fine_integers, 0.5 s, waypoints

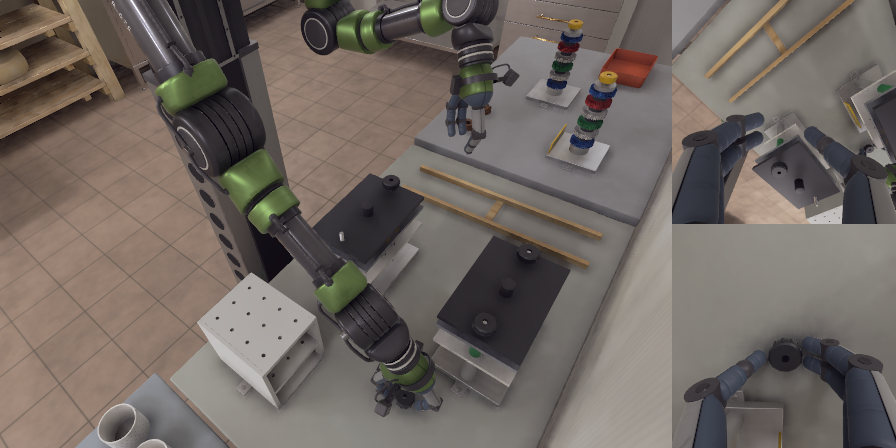R 611 -243 24, 0 0 -100, -99 -14 0, 39, tips 0 -28 145, 12 28 147, -12 28 146. L 467 168 284, -2 -4 -100, 76 -65 1, 44, tips 0 31 145, 12 -30 146, -12 -30 147. Base. Camera 751 -500 800, -49 48 -73, 77 64 -9
61065,-24276,2362,-23703,20584,4,3917,0,-2829,14519,1151,2781,14655,-1152,2816,14625,46673,16763,28442,28288,13056,-539,4379,0,3102,14498,1152,-2969,14627,-1152,-3005,14655,0,0,0

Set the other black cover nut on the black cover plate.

61060,-24268,2488,-23695,20596,26,2488,0,-2117,14539,1152,2052,14654,-1151,2124,14624,46664,16765,28445,28285,13054,-527,4358,0,3053,14493,1152,-2963,14622,-1151,-2960,14648,-9,0,-1
